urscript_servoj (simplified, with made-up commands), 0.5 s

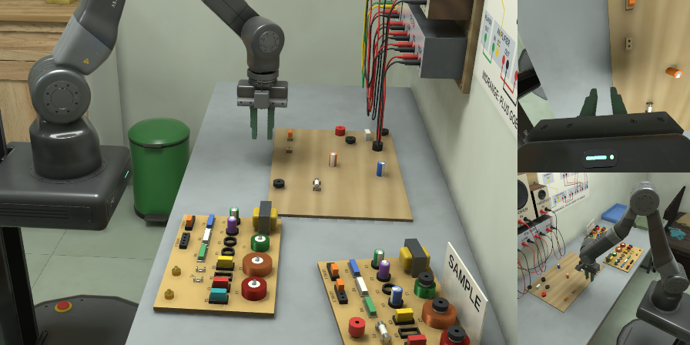R joints -24 36 99 0 45 -65, 479 117 89, 0 -1 -100, 100 0 0, 24. Torso joints 405. Base. Camera 565 -1333 735, -6 89 -46, 100 7 1
servoj([-0.4250, 0.6245, 1.7361, -0.0077, 0.7804, -1.1370])
rq_move(199)
set_torso([0.405])
set_base([0.000, 0.000, 0.0000])

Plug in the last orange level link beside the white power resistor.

servoj([-0.5996, 0.7925, 1.4366, 0.0026, 0.9095, -0.9773])
set_base([0.000, 0.000, 0.0001])
